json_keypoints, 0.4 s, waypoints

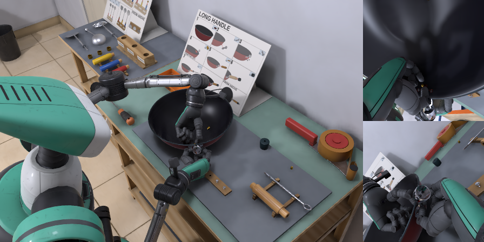R 520 117 73, 22 97 -13, 96 -24 -13, 0, tips 17 35 106, 19 54 108, 6 44 65, -10 42 58, -21 41 52. L 516 118 77, -21 -90 -38, 41 -44 80, 5, tips 18 -32 106, 18 -61 108, 7 -43 74, -10 -40 66, -21 -39 59. Base. Camera 298 -659 952, 17 71 -68, 95 -30 -8
{"right": {"points": [493.1, 0.7, 89.3, 509.9, 119.0, 74.5, 529.2, 114.3, 72.0], "thumb": [17.4, 35.1, 106.1], "index": [19.2, 54.0, 107.6], "middle": [6.3, 43.9, 65.2], "ring": [-10.0, 42.4, 57.8], "little": [-21.3, 40.8, 52.5]}, "left": {"points": [541.5, 226.2, 122.8, 520.9, 112.8, 87.3, 510.8, 123.6, 67.3], "thumb": [17.6, -32.5, 106.5], "index": [17.9, -61.4, 108.1], "middle": [6.7, -43.4, 74.2], "ring": [-9.9, -40.2, 66.1], "little": [-21.1, -39.2, 59.1]}, "base": [0.0, 0.0, 0.000]}

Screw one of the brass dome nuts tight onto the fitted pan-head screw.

{"right": {"points": [493.6, 2.4, 90.5, 510.2, 120.7, 75.0, 529.4, 115.9, 72.4], "thumb": [18.5, 38.5, 105.0], "index": [19.7, 51.4, 106.1], "ring": [-10.0, 42.6, 57.7], "little": [-21.0, 40.9, 52.4]}, "left": {"points": [540.9, 224.0, 120.8, 518.3, 111.5, 84.4, 510.8, 120.1, 68.0], "thumb": [17.6, -36.5, 106.5], "index": [19.1, -55.4, 107.9], "middle": [6.6, -43.1, 72.7], "ring": [-9.9, -40.2, 65.9], "little": [-21.2, -39.6, 58.7]}, "base": [0.1, -0.1, -0.001]}
